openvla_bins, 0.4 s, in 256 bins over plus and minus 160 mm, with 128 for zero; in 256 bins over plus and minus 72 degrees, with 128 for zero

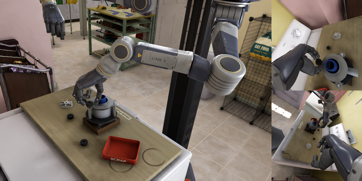R -332 -224 939, -7 87 49, 53 45 -72, 16, tips 17 25 107, 17 68 108, 6 43 74, -10 40 66, -22 39 60. L -162 38 760, -6 87 49, 100 9 -3, 28, tips 15 -26 124, 24 -68 126, 7 -68 125, -10 -41 64, -22 -40 58. Base. Camera 567, 7 -87 -49

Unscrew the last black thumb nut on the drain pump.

128 128 128 128 128 128 41 128 128 128 128 128 128 128 128 128 128 128 128 128 128 128 128 130 129 124 186 161 73 128 128 128 128 128 128 128 128 128 128 129 129 129 128 129 128 128 128
